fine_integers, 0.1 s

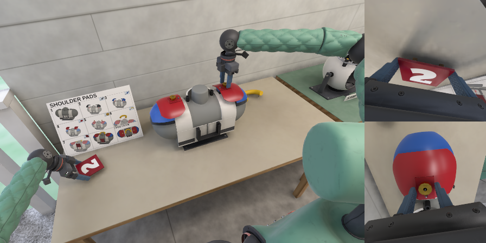R 775 -131 295, 0 0 -100, -99 -14 -1, 42. L 729 648 19, 17 -47 -87, 93 36 -1, 108. Base. Camera 26 316 827, 71 -20 -67, -32 -95 -6
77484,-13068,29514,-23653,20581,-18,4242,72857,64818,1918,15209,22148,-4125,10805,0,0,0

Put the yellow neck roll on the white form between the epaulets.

77490,-13060,30021,-23650,20667,-103,4242,72769,64720,2883,15204,22150,-4146,9811,-5,-4,3
